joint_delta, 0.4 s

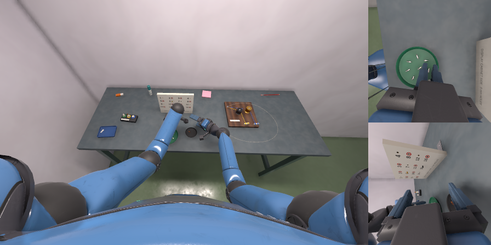R joints -1 8 75 67 -46 -7, 623 -58 100, 65 67 -36, 0 -47 -88, 94. L joints -18 27 66 -21 -95 93, 587 130 70, 8 35 -93, 97 -24 -1, 13. Torso joints 794. Camera 102 1 858, 55 2 -83, 3 -100 0

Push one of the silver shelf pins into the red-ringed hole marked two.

R501500496509499493500 L496508478499510524500
